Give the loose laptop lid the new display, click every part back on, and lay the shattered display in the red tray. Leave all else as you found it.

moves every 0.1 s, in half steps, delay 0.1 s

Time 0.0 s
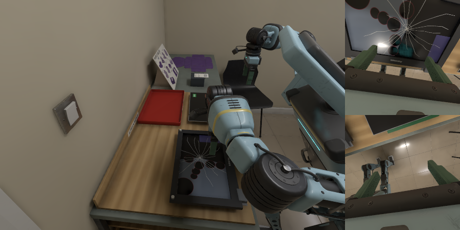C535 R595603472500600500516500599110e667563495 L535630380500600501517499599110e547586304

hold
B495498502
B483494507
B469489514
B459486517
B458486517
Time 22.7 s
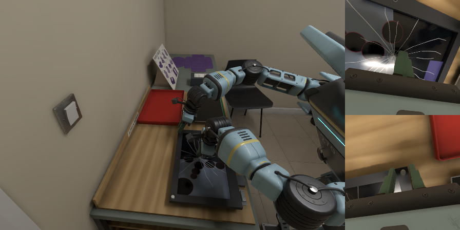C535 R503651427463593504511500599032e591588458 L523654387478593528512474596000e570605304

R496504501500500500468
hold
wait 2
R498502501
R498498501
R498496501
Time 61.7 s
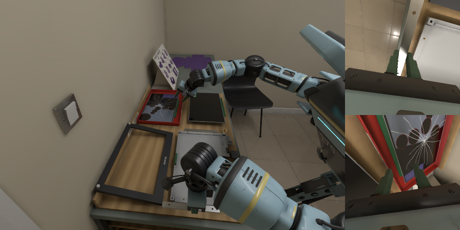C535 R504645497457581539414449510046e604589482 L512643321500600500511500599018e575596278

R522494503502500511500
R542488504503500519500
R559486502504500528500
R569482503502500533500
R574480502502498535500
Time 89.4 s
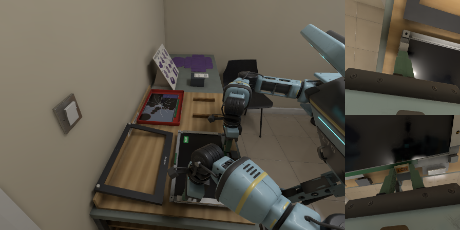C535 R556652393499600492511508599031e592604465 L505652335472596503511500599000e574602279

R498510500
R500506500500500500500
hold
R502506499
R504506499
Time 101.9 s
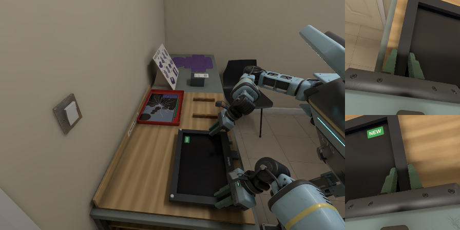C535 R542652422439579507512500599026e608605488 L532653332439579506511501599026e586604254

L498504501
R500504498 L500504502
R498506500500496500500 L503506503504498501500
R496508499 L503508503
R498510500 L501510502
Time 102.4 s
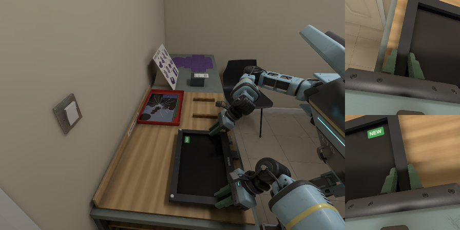C535 R542652422439579507511500599026e608605488 L533653332438578507511500599026e586604254

R500514498 L500512502
R500516498 L500516502
R500518498 L500518502
R500520498 L498520501
hold
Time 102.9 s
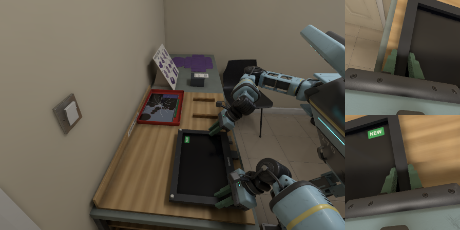C535 R542652422438578507511500599026e609605488 L533653332437578507511500599026e586605254

L500518502501500496500
hold
R500518498499500496500
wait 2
R500510500e500496500 L500510500
R500502500499500496513e500492500 L500502500499500496513
R500500500e500496500 L500500500
Re500498500 L500498500
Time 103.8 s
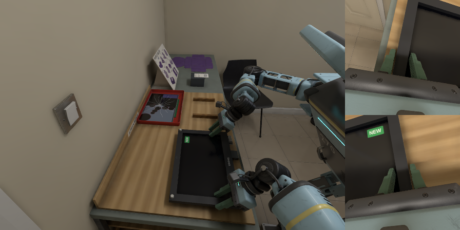C535 R542653422439579507511500599039e609605488 L532653332439579506511500599039e586604254

hold
R500496500 L500496500
R500482500 L502476500500500498500
R494466501500500500494 L507454506501500496505e500470502
R474458504499500496500 L526456521498500485500
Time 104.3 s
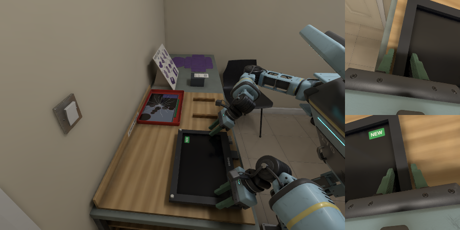C535 R542650422439579507511500599039e609604488 L533649332439579507511500599039e586603254

R451462507498500489490 L545474536496500472506
R434480509499500487500 L554490542496500466500
R426492507499500487492 L556496542496500466504
R424498508498500485500 L557498545496500466500
R424498508498500485492e465490457 L557498545498500467505e478488548
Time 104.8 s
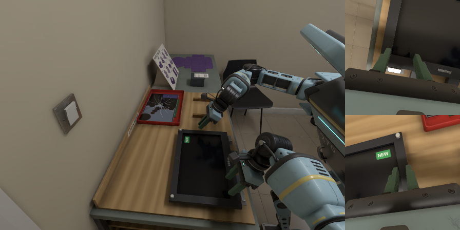C535 R526643424448585506511500599017e604599482 L546644342463593504511500599052e581596263

R424498508499500485500 L557498545498500467500e480486549
R426496509499500487500 L557498543496500466504
R430494508499500487500 L556496542497502468500
R438502510499500487492 L552502540497502470500
R453498505499500494500 L535508527497500479500
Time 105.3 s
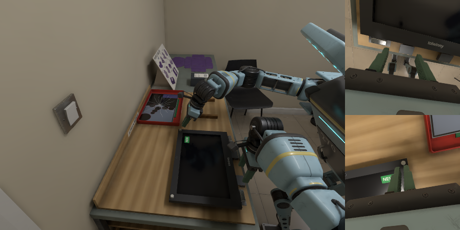C535 R506642426460592504511500599001e594597467 L562643354493600501512500599061e576594276

R474500504501500496500 L516520512
R489500502 L505516503501500496500
R496498501
hold
L500500500
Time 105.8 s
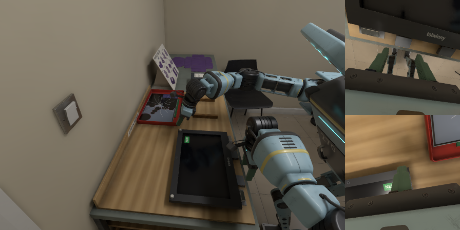C535 R501642427463593504511500599000e590597459 L565646357501600500512499599061e574597280

L500504500
L500518500
L498536500
L498550500
L498554500500500502500
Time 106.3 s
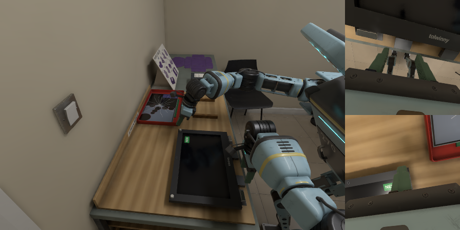C535 R501642427463593504511500599000e590597459 L565651357500600501511499599061e574599280

L500548500
L500538500
L500524500
L500514500
L500508500
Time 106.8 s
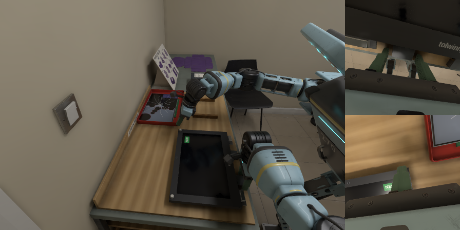C535 R501642427463593504511500599000e590597459 L565661357500600500511500599061e574605280

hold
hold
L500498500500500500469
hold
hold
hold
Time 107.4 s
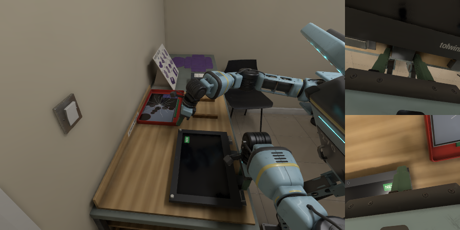C535 R501642427463593504511500599000e590597459 L565662357500600500511500599046e574606280

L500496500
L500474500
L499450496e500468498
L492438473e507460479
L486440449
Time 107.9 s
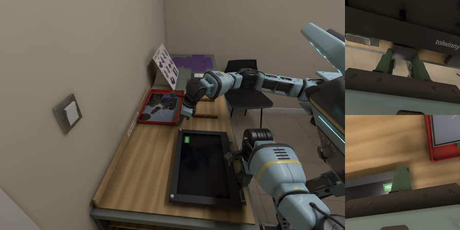C535 R501642427463593504511500599000e590597459 L564654356499600500512500599045e575600278

L481464427
L476488420
L481496436
L490498458498498500500
L494500482
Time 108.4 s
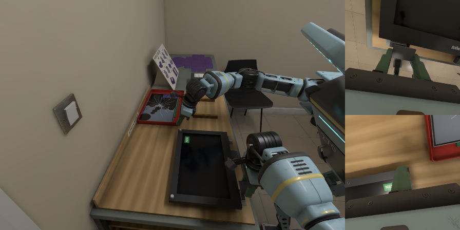C535 R501642427463593504511500599000e590597459 L560648339500600501511499599045e580599264

hold
hold
hold
R500502500 L500504500504500507500
R502504500 L500510498509500515500
